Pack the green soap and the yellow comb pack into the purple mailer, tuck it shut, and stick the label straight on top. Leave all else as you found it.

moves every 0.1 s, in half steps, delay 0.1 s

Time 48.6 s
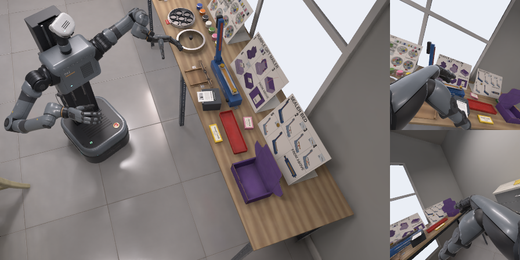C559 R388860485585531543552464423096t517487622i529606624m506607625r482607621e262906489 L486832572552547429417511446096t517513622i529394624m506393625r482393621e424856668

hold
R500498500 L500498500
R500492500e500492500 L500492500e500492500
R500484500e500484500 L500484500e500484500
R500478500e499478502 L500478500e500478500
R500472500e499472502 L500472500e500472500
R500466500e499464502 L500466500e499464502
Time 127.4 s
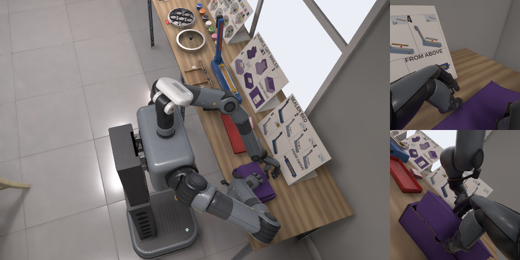C559 R595889400525595520572467561068t516504623i527589624m506588625r484587621e578783319 L628897414506585447401500489017t518470624i525437624m506437625r486436621e552786456

R498504492496496507500
R497506489494494506500i500496501
R497508489494494506500i499495501m500498500e507482508
R497508489494496506500e515472526 Lt498501500
R497508489495496504500i499494500m500497500e514476525
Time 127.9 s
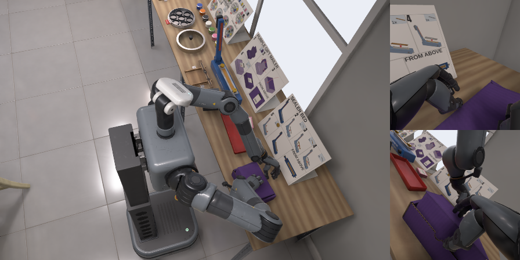C559 R594890398520596518570473566066t517506624i527589625m506588625r484587621e579779319 L627897414506585447401500489017t517471624i525437624m506437625r486436621e552786455

R496506491496498503500e507486513 Lt499500500
R491508491i499494500 Lt501499500
R491508491m500499500 Lt501498500
R490514493499500502500i500496500
R491520495
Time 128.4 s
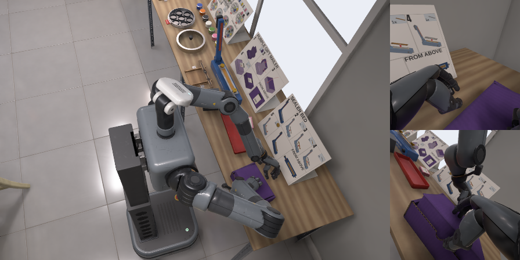C559 R593891396518597517570475567064t517506624i527586625m506586625r484587621e580776322 L627897414506585447401500489017t517470624i525437624m506437625r486436621e552786455

R491528495
R493532496m500499500
R495526497i500498500m500499500
hold
R496508498i500501500
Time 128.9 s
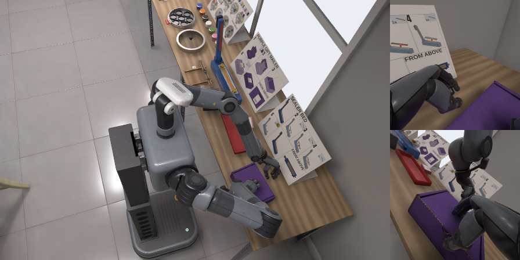C559 R591896395518597517570475567064t517506624i527584625m506588624r484587621e580781323 L627897414506585447401500489016t517469623i525437624m506437625r486436621e552786455

hold
Ri500501500m500497500
R496496495t500505500i499494500m500494500r501494500 L496486503492502502500t500506500i501494500m500494500r499494500
R491478486t500510500i499489500m500489500r501489500 L491458504478508504500t500509500i501491500m500491500r499491500
R491460484t500511500i499488500m500488500r501488500 L488436505468512505500
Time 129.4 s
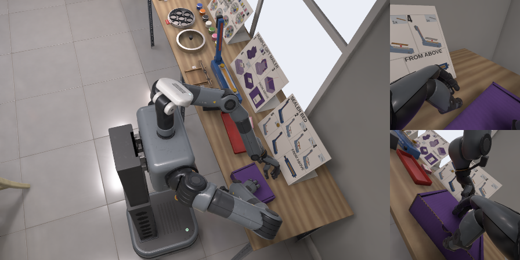C559 R591895394518597517570475567059t517508624i527582625m506585624r484584621e580781322 L627895414505582444400499490021t517472624i525435624m506434625r486434621e552786458

R486452484t500510500i499488500m500488500r501488500 L486426506464512504500m500496500
R491452484t500510500i499494500m500488500r501488500 L477428513465510502500r500499500
R498454483t500509500i499494500m500490500r500495500 L466438525469508499500
R503460486501498503500t500509500i500496500m500495500r500495500 L449454541477506497500
R511468492502496508500t500504500m500497500 L431472558487502495500
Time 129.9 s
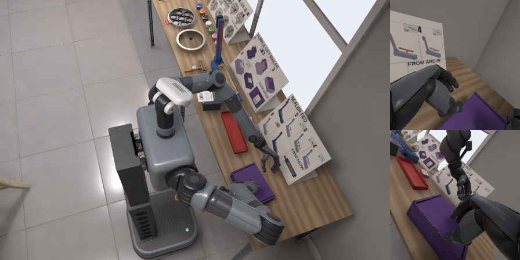C559 R589882389517597517570476568026t517525624i525567625m506567625r486568621e576768313 L618876419497562422400496500033t517478623i526428624m506428625r485428621e535794496

R516476495505496512500t500501499m500499500 L416486564492500494500
R517482498506496514500t500504499i500496499m500497500 L412492564492498494500
R519484499508494515500t499502500i500499500m500499500 L410494563492498494500
R522484501508494515500 L411494561492500494500
R524484501506494514500 L413496562494500494500
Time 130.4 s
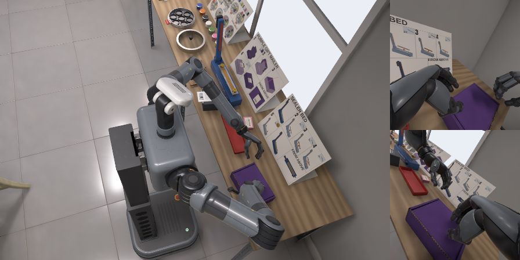C559 R594877389503597523569481570019t517529624i525564625m506565625r486565621e573761309 L595874437502557418400502499034t517478623i526428624m506428625r485428621e505801515

R526484502506494514500 L410496568494498494500
R525486504508492515500e499488502 L412494567494498494500
R526486502508492515500 L414496568494498494500
R528486503506494514500 L420494570500496491500
R529486502506496514500 L423494577511492488500
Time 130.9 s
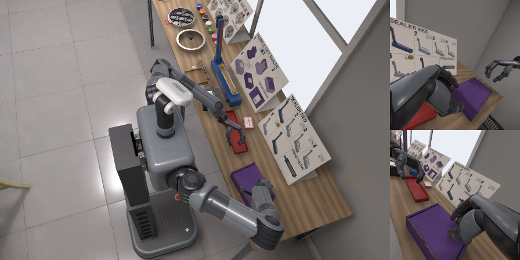C559 R600873389489595528567486573020t516528624i525564625m506565625r486565621e573758309 L574873454507555417400507496034t517478623i526428624m506428625r485428621e475807517

R526486502508494515500 L428492580521490486500
R526488502508494515500 L432492582526490485500
R526488502506494514500 L434492582526490485500
R526486502506494514500e490532481 L434494582526488485500
R529486502506494514500 L434494582527488483500
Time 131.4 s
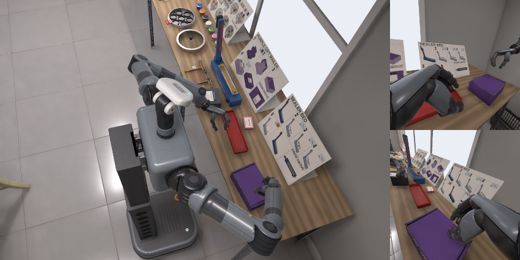C559 R606869391473591533564491576020t516528624i525564625m506565625r486565621e571763306 L556871477524570432403523490034t517478623i526428624m506428625r485428621e448799515

R527488501506494514500 L434494582529488484500e412492449
R526486502509494514500 L435494583529486484500e420498442
R528488503509494514500e500534500 L437494584527488483500e426510431
R528488503506494514500e503534504 L437496584529488484500e436520425
R526488502506494514500e506532510 L435496583529486484500e446526422
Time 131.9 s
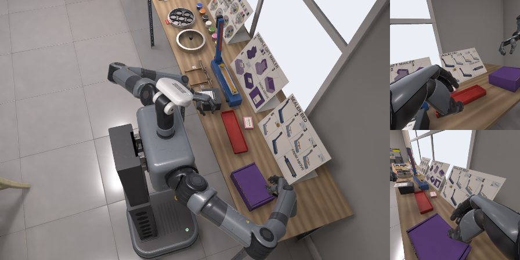C559 R614865391458583536560496580020t516529624i525564625m506565625r486565621e570774304 L537869503544580460410543487034t517478623i526428624m506428625r485428621e422798496

R526486502506494514500e509528514 L433496584529486484500e458530421
R525486504506494514500e510528519 L433496584529488484500e471534426
R527488505508494515500e511530522 L435496583529488484500e484538432
R528490503508494515500e512530524 L438498583526486485500e494540443
R529488504506494514500e512528529 L438498583527486483500e503542452
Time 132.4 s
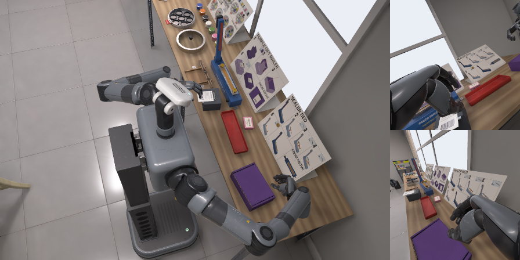C559 R621861392444573539556499583020t516529624i525564625m506565625r486565621e573782310 L519868527560579489420559490034t517478623i526428624m506428625r485428621e414808477

R527488505506494514500e511528531 L438498583529488484500
R519490503505496512500 L452498565523490487500
L477500531
R502498501
hold
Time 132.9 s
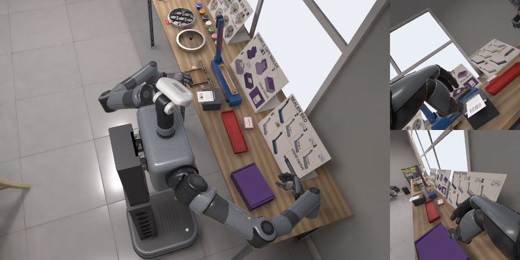C559 R624859393437567539553500585020t516529624i525564625m506565625r486565621e575787315 L509868541567574505426567495034t517478623i526428624m506428625r485428621e417815471

hold
hold
L513536500501498489500
R500500500 L527574501501496480500
L531586501503496477500
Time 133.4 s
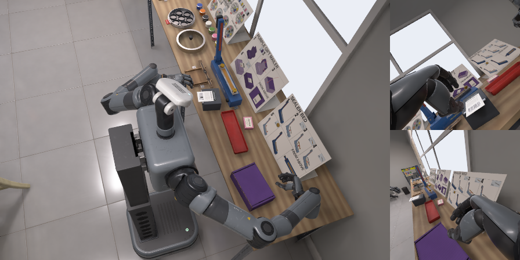C559 R624859393437567539553500585020t516529624i525564625m506565625r486565621e575787315 L511873541571570506430571494034t517478623i526428624m506428625r485428621e419818471

L532584499503496477500e578564503
L535568498500496482500
L536548501501498489500
L533530502
L530516503
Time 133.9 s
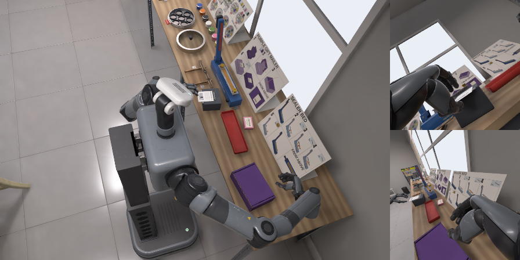C559 R625859393437567539553500585020t516529624i525564625m506565625r486565621e575787315 L521891541581557509443582494034t517478623i526428624m506428625r485428621e439834471

L532510503500500500500
L529508504
L517504502
hold
L500498500
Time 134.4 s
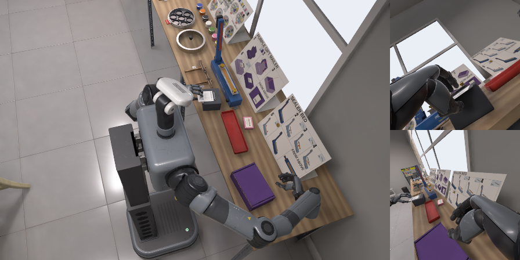C559 R625859393437567539553500585020t516529624i525564625m506565625r486565621e575787315 L528893542582557509443582494034t517478623i526428624m506428625r485428621e445836474

hold
L500500500t500497500i500501500m500503500r500503500
Lt500495500i500504500m500505500r500505500
L502502501500498500500t500495500m500505500
L502502501t500496500i500504500m500505500r500505500
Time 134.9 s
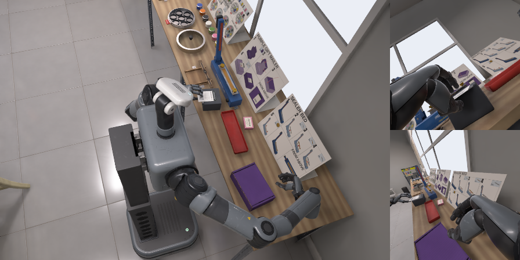C559 R625859393437567539553500585020t516529624i525564625m506565625r486565621e575787315 L528893542581557509443582494026t517474623i526431624m506432625r486432621e445837473

L502502501t500496500i500504500m500505500r500505500
Li500504500m500505500r500505500
Lt500496500i500504500m500505500r500505500
Lt500496500i500504500m500505500r500505500
Lt500496500i500504500m500505500r500505500
